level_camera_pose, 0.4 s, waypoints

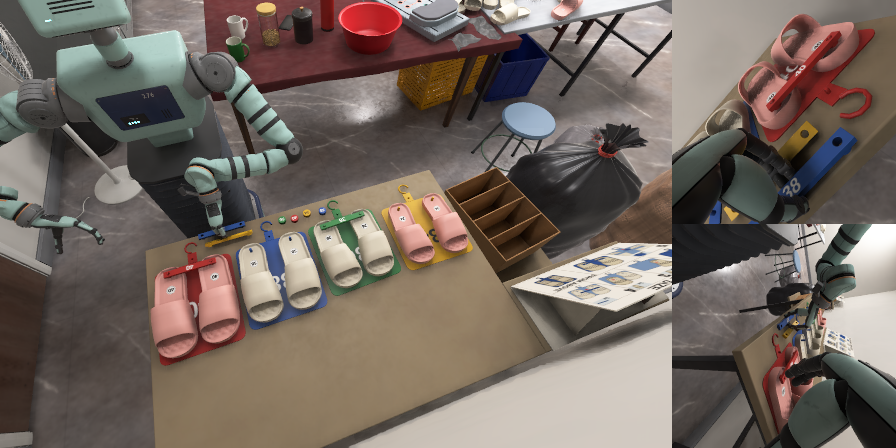R -711 789 388, 18 84 -51, 94 0 33, 81, tips 12 -13 102, 18 92 103, 4 92 104. L -373 902 500, 1 100 0, -35 0 94, 17, tips 13 -22 105, 18 -51 106, 4 -52 105. Base. Camera 1715, 0 86 50, 100 0 0
R322697347518584449594500533081t500500500i500500500m500500500 L407725375501600500465500594017t500500500i500500500m500500500 B500500500

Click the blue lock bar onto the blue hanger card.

Ri500499500 L407725375501600501465500594000t501485496i500507497m500505499
